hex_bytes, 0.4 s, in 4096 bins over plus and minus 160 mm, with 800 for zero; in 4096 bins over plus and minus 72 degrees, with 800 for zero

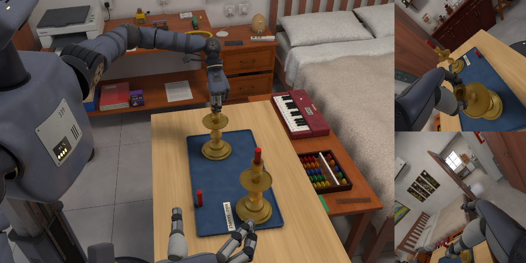R -5 449 313, 26 19 95, 96 2 -27, 96, tips 15 -12 123, 21 106 124, 4 106 125, -13 107 122, -28 104 102. L 20 762 1052, 0 100 0, -15 0 99, 28, tips 14 -25 124, 24 -68 125, 6 -68 125, -10 -42 56, -21 -41 52. Camera 1005, -4 64 76, 100 6 0

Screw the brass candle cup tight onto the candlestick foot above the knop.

80080080080080080000080080080080080080080080080080080080080080080080680A7FE8017FDA5CDEC8008008008008008008008008008008008007F97EF7F0
